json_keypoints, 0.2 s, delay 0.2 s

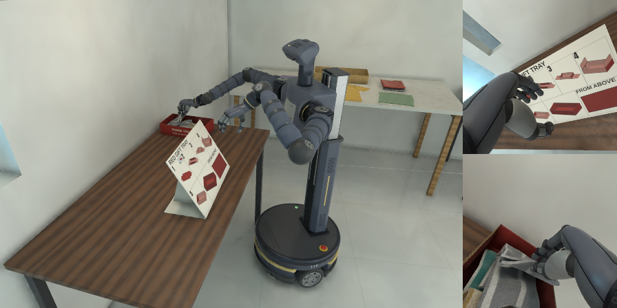R 618 -547 894, 39 -26 -88, 74 -49 47, 2, tips 15 37 126, 22 55 127, 4 53 127, -12 48 122, -27 49 110. L 460 171 1096, 13 -3 -99, -97 22 -14, 52, tips 15 -13 124, 21 -80 125, 4 -80 125, -13 -80 122, -28 -82 110. Base. Camera 753 1400 1703, -20 -84 -50, -97 24 -1
{"right": {"points": [570.7, -515.9, 999.4, 609.8, -541.8, 888.4, 625.9, -552.4, 898.7], "thumb": [15.2, 37.1, 126.0], "index": [21.7, 55.3, 126.9], "middle": [4.5, 52.6, 126.7], "ring": [-12.4, 47.6, 122.1], "little": [-27.3, 48.8, 109.6]}, "left": {"points": [444.0, 174.2, 1214.7, 425.6, 178.4, 1091.0, 494.7, 162.7, 1100.8], "thumb": [14.7, -13.4, 124.3], "index": [21.0, -79.6, 125.1], "middle": [4.0, -80.2, 125.3], "ring": [-13.0, -80.0, 121.7], "little": [-27.7, -82.3, 109.5]}, "base": [0.0, 0.0, 0.000]}

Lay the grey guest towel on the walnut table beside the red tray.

{"right": {"points": [572.2, -516.8, 1003.8, 611.9, -543.3, 893.2, 626.6, -553.0, 902.7], "thumb": [16.5, 57.8, 119.1], "index": [20.4, 43.2, 122.5], "middle": [4.3, 46.2, 123.4], "ring": [-12.3, 47.3, 121.9], "little": [-27.2, 48.8, 109.6]}, "left": {"points": [444.0, 174.3, 1214.7, 425.4, 178.5, 1090.9, 494.8, 162.8, 1100.8], "thumb": [14.7, -13.1, 124.3], "index": [21.0, -79.0, 125.2], "middle": [4.0, -79.9, 125.3], "ring": [-12.9, -79.4, 121.8], "little": [-27.5, -81.6, 109.5]}}
